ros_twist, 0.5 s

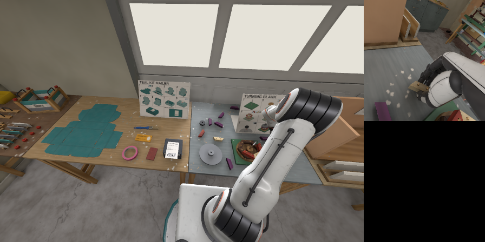R 465 -424 53, 8 -11 -99, -81 -59 0, 18, tips 21 46 176, 33 84 178, 9 86 178, -15 61 79, -31 59 72. Base. Camera 19 162 799, 65 6 -76, 9 -100 0

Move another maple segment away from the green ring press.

twist: {linear: {x: 0.003, y: 0.001, z: -0.040}, angular: {x: -0.10, y: 0.14, z: 0.00}}
gripper: {position: 0.003}
thumb: {thumb_x: 0.000, thumb_y: 0.002, thumb_z: -0.001}
index: {index_x: 0.000, index_y: 0.000, index_z: 0.000}
middle: {middle_x: 0.000, middle_y: 0.000, middle_z: 0.000}
ring: {ring_x: -0.001, ring_y: 0.002, ring_z: -0.001}
little: {little_x: 0.000, little_y: 0.000, little_z: 0.000}
cmd_vel: {linear: {x: 0.000, y: 0.000}, angular: {z: 0.000}}
